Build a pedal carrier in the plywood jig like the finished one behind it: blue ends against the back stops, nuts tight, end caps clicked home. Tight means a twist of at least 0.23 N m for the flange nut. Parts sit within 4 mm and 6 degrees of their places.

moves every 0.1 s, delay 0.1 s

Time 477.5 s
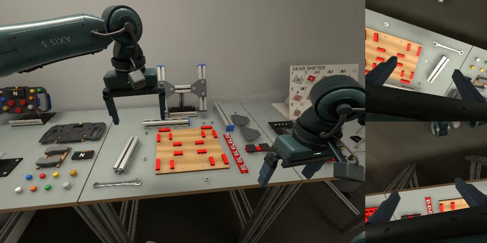C536 R558588307501600499402501482110e624531271 L469566337500600500402500482110e410521291

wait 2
L503501500500500498500
L507502499499500496500
L512504498498499494500e500501500
L518504497498499491500
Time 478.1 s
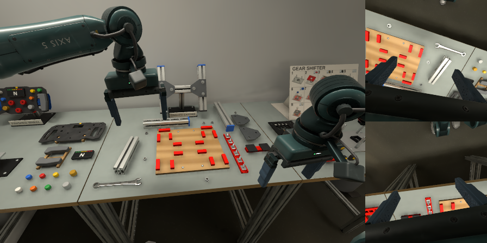C536 R558588307501600499402501481110e624531271 L471566336504600499402503482110e410522291

L523504496497498488500e500502501
L527504495496498485500e499503501
L531503496496497483500e499504501
L536501495495495481500e499505501
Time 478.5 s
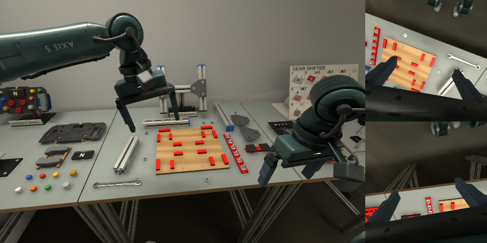C536 R558588307501600499402501481110e624531271 L481568335522597494404520478110e410523291

L539498495494493479500e499505501
L541495496492492476500e499506501
L542491498491490474500e499508502
L542486501490487474500e499509502
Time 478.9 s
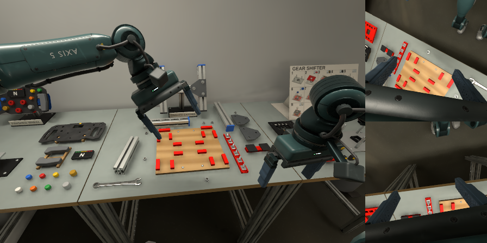C536 R558588307501600499402501481110e624531271 L497567333552585489418546465110e410524292

L541481505488485473500e499509502
L538478510487482472500e499508502
L533475517485479471500e497509501
L527474524483476472500e497511501
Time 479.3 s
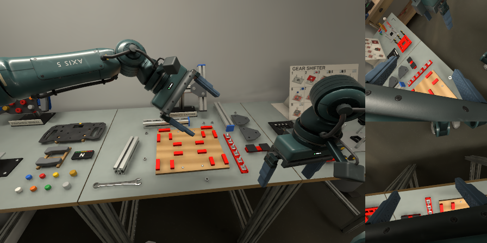C536 R558588307501600499402501481110e624531271 L512560335579561491445562444110e409528293

L519476532481474473500e499511502
L511480539480471474500e498511501
L502487545478468476500e498511501
L492495549476467478500e498512501
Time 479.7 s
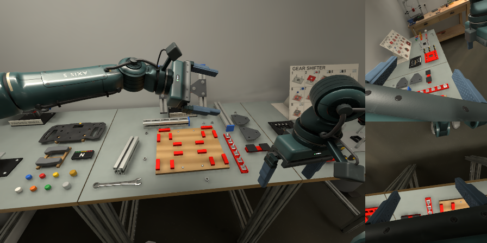C536 R558588307501600499402501481110e624531271 L521550347595527513496554416110e409532293

L487501548476467479500e500513502
L485509543475468481500
L483519536473469484500e503515503
L477524533469468484500e504511503
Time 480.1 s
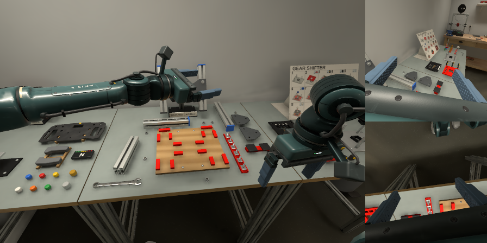C536 R558588307501600499402501481110e624531271 L516551369583511555554510416110e409537294

L470518532462468479500e504501502
L466510530458467472500e504492501
L465509524458467470500e503489500
L467513516459467471500e504487500
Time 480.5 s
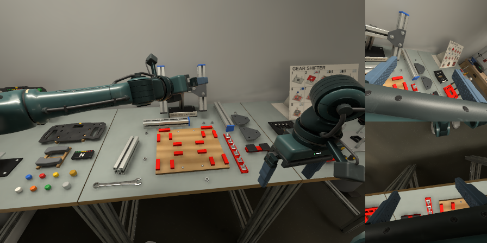C536 R558588307501600499402501481110e624531271 L506558380560523576577459452110e410538295

L470516507460467472500e506487501
L474517498462467474500e505487500
L477518491464468476500e504487499
L459526495465464479500e500493499
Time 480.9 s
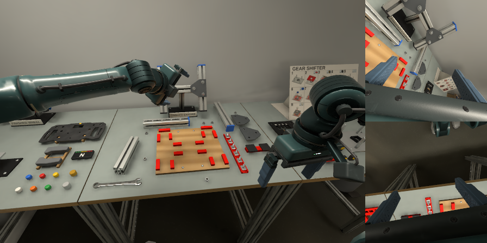C536 R558588307501600499402501481110e624531271 L492565383534553577553421531110e412534295

L432540500465457483500e494502498
L417546499466454486500e489509497
L420544490469456488500e488510497
L431537481471459490500
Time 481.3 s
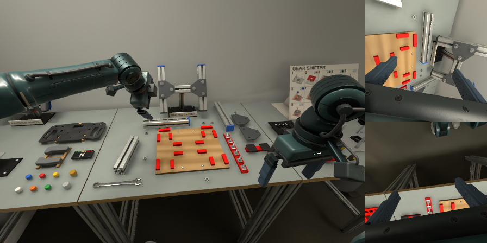C536 R558588307501600499402501481110e624531271 L468579382512579560505439579110e410533294

L442532476474463492500
L452525475477467493500
L461520475479471494500
L469515476482475495500e495504498
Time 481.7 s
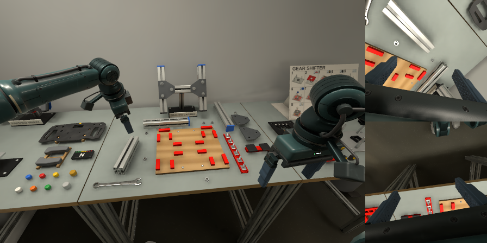C536 R558588307501600499402501481110e624531271 L441593372498597525448478582110e405538293

L476511478485480497500e496501498
L481507483488484498500e497501498
L487505487491488498500
L492504491494492498500
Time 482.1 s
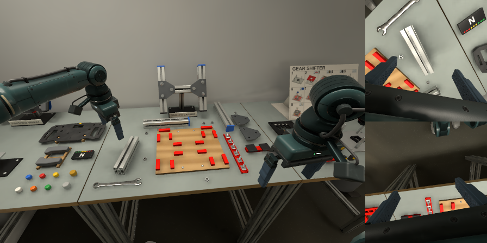C536 R558588307501600499402501482110e624531271 L431598364499600504426497567110e403539292

L496502495
hold
L500500500
hold
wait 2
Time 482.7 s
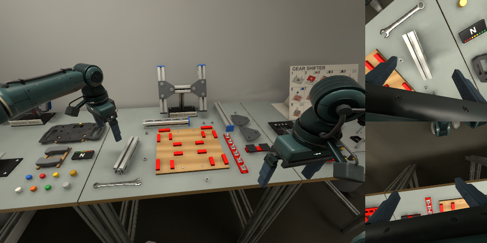C536 R558588307501600499402501481110e624531271 L430598362500600500423500564110e402540291

hold
R501500501
R503500501500501500500
R504500501500502500500e502501496
R505501502500502500500e502500495
R505500503501502500500e502501495
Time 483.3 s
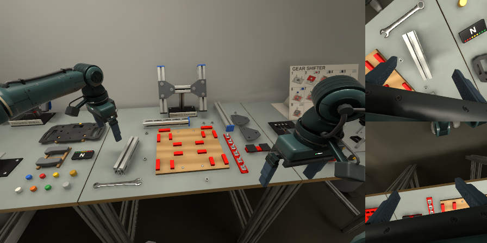C536 R560588307501600499401501483110e624532270 L430598362500600500423500564110e402540291

R506501503501503500500e503503494
R507501503500503501500e503503493
R508502503500503501500e503505493
R508502503500503501500e503505493
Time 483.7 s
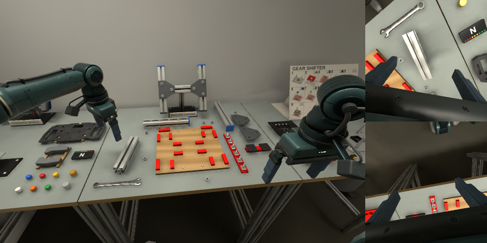C536 R562588308500600500401500486110e625532268 L430598362500600500423500564110e403540291

R507502503500504501500e503504493
R507502504500503501500e502506495
R506503504500503501500e503508495
R506504503500503502500e503510494
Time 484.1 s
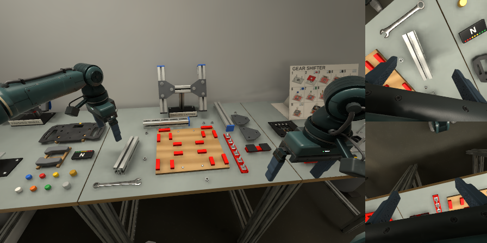C536 R565589310499600500400499491110e626535265 L430598362500600500423500564110e403540291

R505505503500503502500e503509494
R504505504500502502500e502508496
R502506505500501502500e502510498
R501505505500501502500e501512501
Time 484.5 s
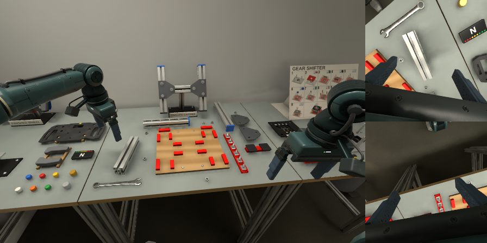C536 R567592311495600500400495496110e627539263 L430598362500600500423500564110e403540291

R500506505500500502500e500511502
R499506505500500502500e500509503
R498506505499499502500e499511504
R497505505
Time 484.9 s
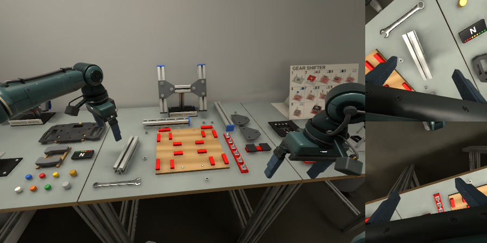C536 R567594313492600500400492496110e627543263 L430598362500600500423500564110e403540291

R497505506500498501500e498512508
R496505507500498501500e498508508
R496504506500497500500e498504509
R495504506500497499500
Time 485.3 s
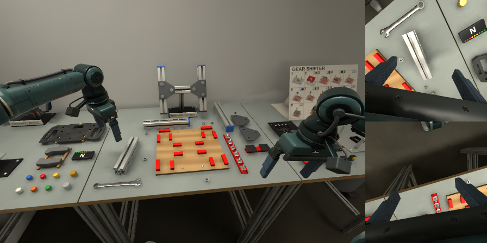C536 R566597316490600499401490493110e627549266 L430599362500600500423500564110e403540291

R496503507501497499500e497504510
R497503506500497499500e498497509
R498501506501497498500e498492509
R498501506500497498500e497492509 Le501499500
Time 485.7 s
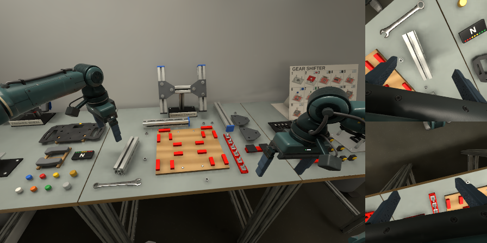C536 R564598319492600498401492488110e625550270 L430599362500600500423500564110e403540291

R498501506500497498500e497494508 Le501500500
R499501506501498498500e498496508
R500501505501498498500e498497507
R500500504500498498500e499496507
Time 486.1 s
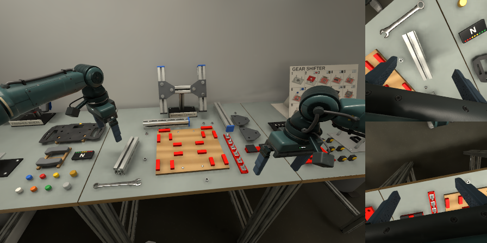C536 R564599321495600499401495485110e624547274 L430599362500600500423500564110e403540291

R500500504500498498500e498497506
R501500504501499498500e498497505
R501500503501499498500e499498504
R501499502500499498500e499498504
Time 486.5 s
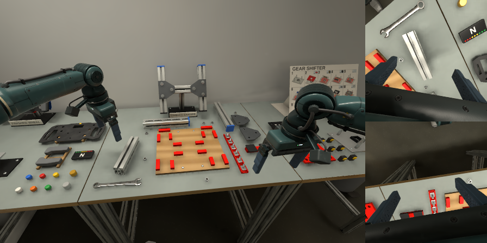C536 R564598323498600500402498483110e623546276 L430598362500600500423500564110e403540291

Re499498503
R501500501
hold
hold
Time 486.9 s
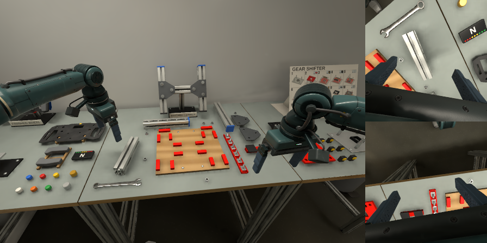C536 R564599323500600499402500482110e623545277 L430599362500600500423500564110e403540291

hold
B502499500
B509495498
B521490495
R500501502500500500500 B534483492
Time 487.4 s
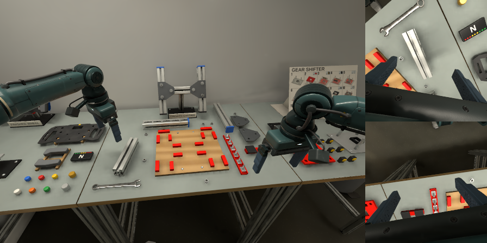C536 R564598324500600500402500482110e623546277 L430599362500600501423500564110e402540291

B545478489
B552474487
B556472486
B557471487
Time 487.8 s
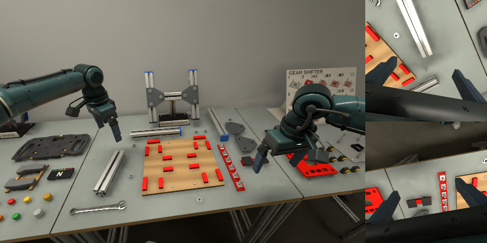C536 R564599323500600500402500482110e622546274 L430599362500600500423500564110e401540288

B555473487
B549476488
B541479490
B531484493
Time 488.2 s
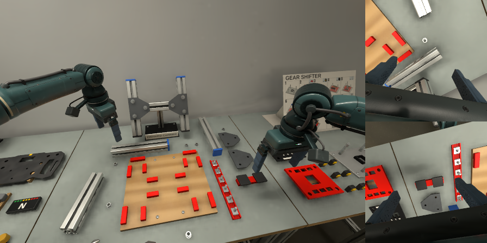C536 R564599323500600499402500482110e622545274 L430599362500600500423500564110e402540288

B519491496
hold
hold
R500499498
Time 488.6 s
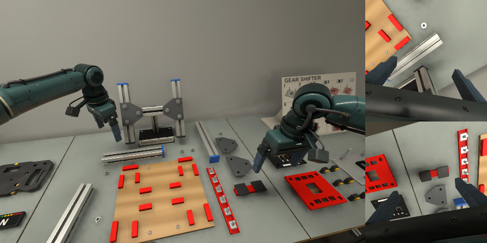C536 R564599323500600499402500482110e623545276 L430599362500600500423500564110e402540291

hold
hold
hold
hold
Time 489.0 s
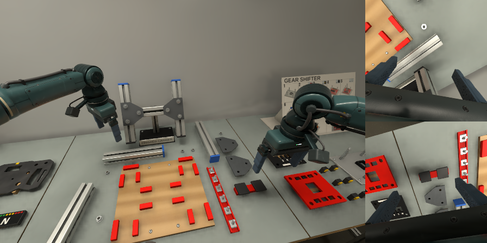C536 R564599323500600500402500482110e623546277 L430599362500600500423500564110e402540291

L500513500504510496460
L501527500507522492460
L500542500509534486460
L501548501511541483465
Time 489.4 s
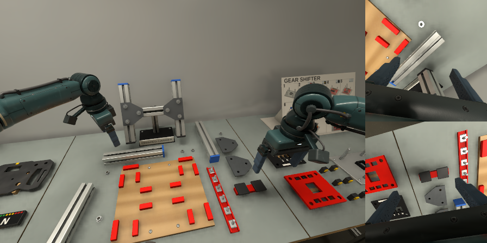C536 R564599323500600500402500482110e623546277 L430606362509599506438501578095e399544289

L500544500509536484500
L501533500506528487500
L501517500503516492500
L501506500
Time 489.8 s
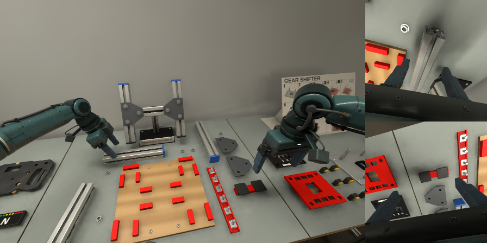C536 R564599323500600500402500482110e623546277 L430621362531595507477501597064e395558286

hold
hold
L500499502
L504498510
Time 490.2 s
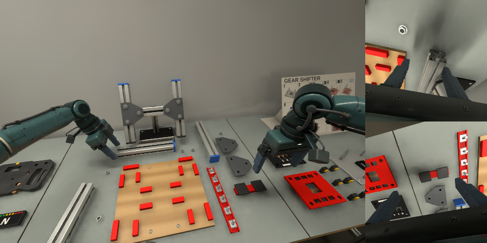C536 R564599323500600500402500482110e623546277 L431623362534594506482500598065e396559286

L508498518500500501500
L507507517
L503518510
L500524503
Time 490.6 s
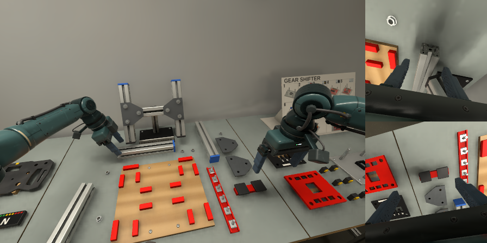C536 R564599323500600500402500482110e623546277 L433623367534594506482500598065e403559290

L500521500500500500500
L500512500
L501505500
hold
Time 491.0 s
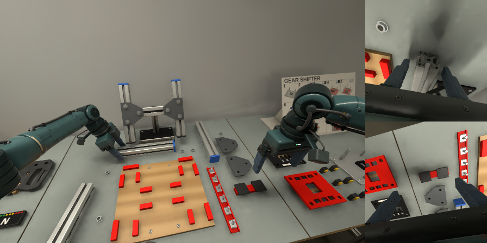C536 R564599323500600500402500482110e623546277 L433631368534594506482501598065e408564292

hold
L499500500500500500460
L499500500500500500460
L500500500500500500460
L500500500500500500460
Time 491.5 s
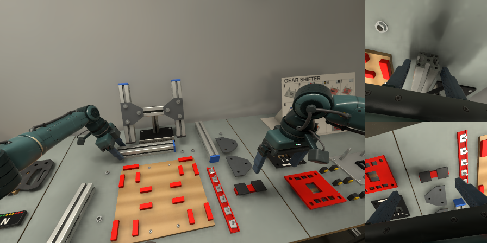C536 R564599323500600500402500482110e623546277 L433632368534594506482500598060e408564292

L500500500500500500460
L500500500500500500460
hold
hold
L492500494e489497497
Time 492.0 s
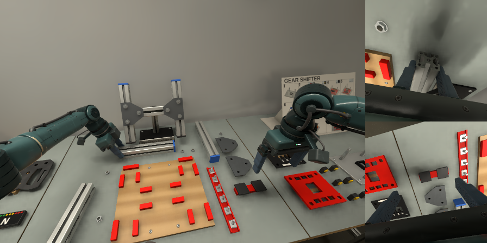C536 R564599323500600500402500482110e623546277 L433632368534594506482500598040e408564292

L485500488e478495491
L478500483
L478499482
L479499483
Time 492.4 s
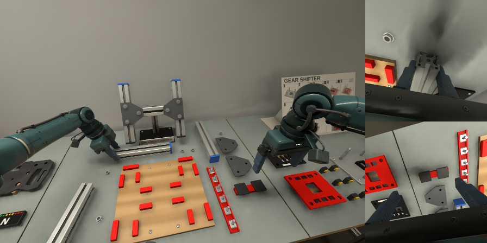C536 R564599323500600500402500482110e623546277 L428632364533594506482500598040e401562288

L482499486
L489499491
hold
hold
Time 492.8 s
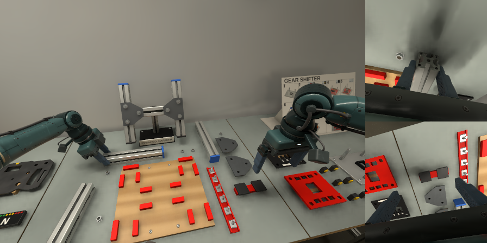C536 R564599323500600500402500482110e623546277 L421632359533594506482500598040e393562283

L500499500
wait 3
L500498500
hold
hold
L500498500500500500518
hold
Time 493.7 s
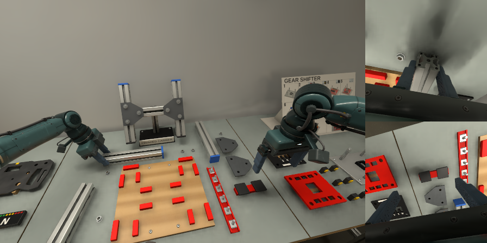C536 R564599323500600500402500482110e623546277 L421632359533594506482500598040e393562283

hold
hold
L500494499
L500481500
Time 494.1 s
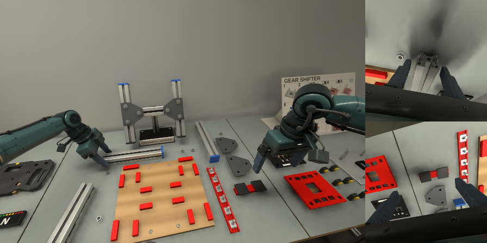C536 R564599323500600500402500482110e623546277 L421631359533594506482500598058e393562283

L506477501500500499506
L516484503
L522493503
L521496504
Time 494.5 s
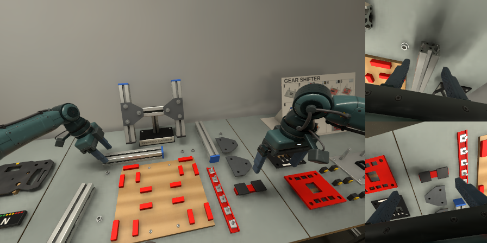C536 R564599323500600500402500482110e623546277 L424624359534594506482501598064e392559283

L514497503
hold
hold
L500500500
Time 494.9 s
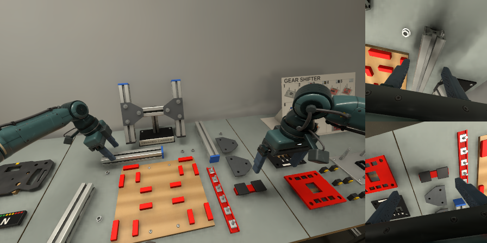C536 R564599323500600500402500482110e623546277 L430623360534594505482501598064e394559285

hold
hold
hold
L500501500
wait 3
L508503501
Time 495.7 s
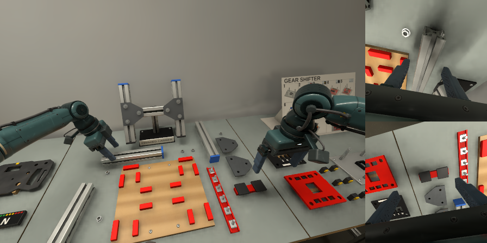C536 R564599323500600500402500482110e623546277 L430623360534594506482501598064e394559285

L516507503e508500505
L517511503
L511514503
L505517501
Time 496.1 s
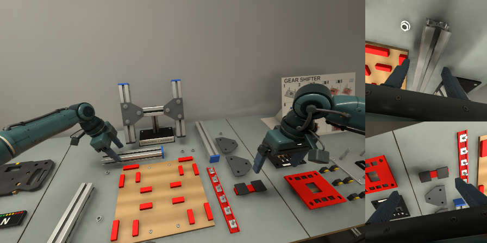C536 R564599323500600500402500482110e623546277 L434625361534594505482501598064e397559286

L502516500
L500510500
L500504500
L500501500
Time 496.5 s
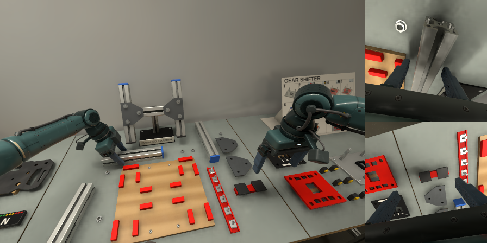C536 R564599323500600500402500482110e623546277 L436631361534594505482501598064e399563287

hold
L500500500500500500460
L500500500500500500460
L500500500500500500460
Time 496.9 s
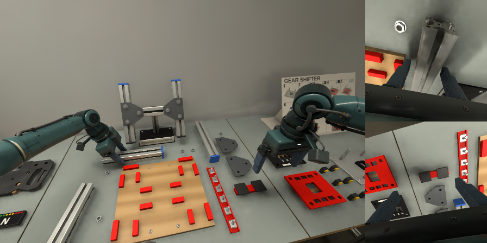C536 R564599323500600500402500482110e623546277 L436632361534594506482501598055e399563287

L500500500500500500460
L500500500500500500460
L500500500500500500490
L500500500500500500490
L500500500500500500490
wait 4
L500493500
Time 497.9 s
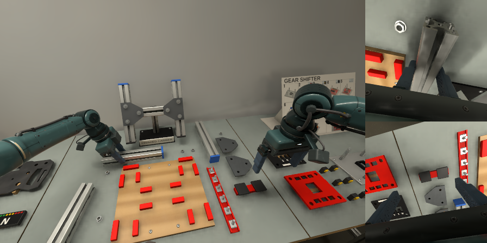C536 R564599323500600500402500482110e623546277 L436632361534594506482501598040e399563287

L500484499500499500500
L503475494500494500500
L506471485501487499500
L510478472501478499500e466485477
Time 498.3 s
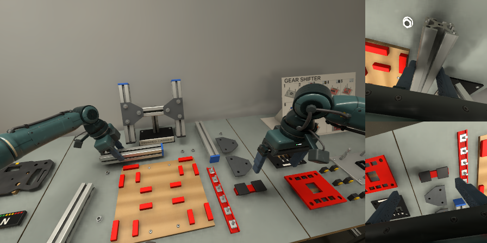C536 R564599323500600500402500482110e623546277 L437625359532594507476501597040e396560286

L513488462500470499500e465485472
L516495456500466498500e470487473
L518498455500465498500e477495476
L518501454499465498500e484507480
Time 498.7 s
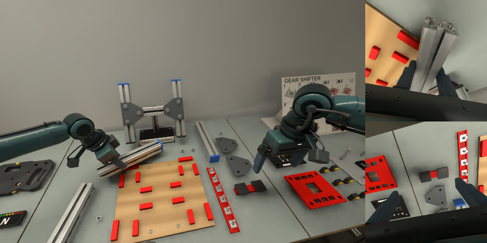C536 R564599323500600500402500482110e623546277 L441621346526595520442499581040e383554275

L518502452499463498500e490522482
L518502452500462499500e496535484
L518501450501460499500e504535491
L519502448501458499500e511529501
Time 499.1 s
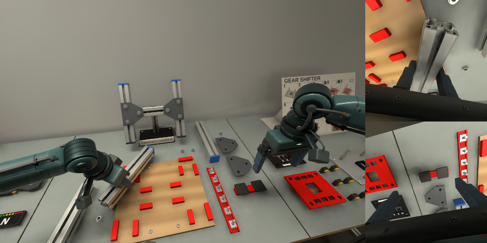C536 R564599323500600500402500482110e623546277 L449623324510594531406499533040e379562268

L518501454501463499500e515522508
L514501464501471499500e516517510
L508501479500483500500
L504501491500493500500
